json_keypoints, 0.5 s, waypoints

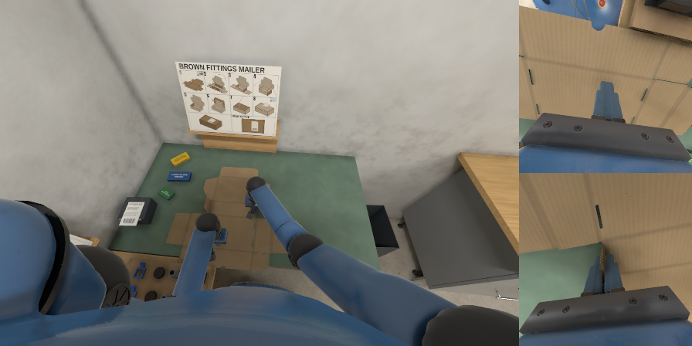R 492 80 37, 0 1 -100, -6 100 1, 7. L 313 218 53, 0 0 -100, -5 100 0, 0. Base. Head 8 55. Camera 102 10 915, 57 8 -82, 14 -99 0
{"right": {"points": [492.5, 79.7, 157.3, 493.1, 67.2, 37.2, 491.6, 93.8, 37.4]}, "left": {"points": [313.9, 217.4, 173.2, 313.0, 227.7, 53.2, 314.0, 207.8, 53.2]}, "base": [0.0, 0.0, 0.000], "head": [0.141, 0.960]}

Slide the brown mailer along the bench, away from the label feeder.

{"right": {"points": [523.7, -33.5, 157.9, 524.1, -43.2, 37.9, 522.9, -23.3, 38.0]}, "base": [0.1, -0.1, 0.000], "head": [0.139, 0.960]}
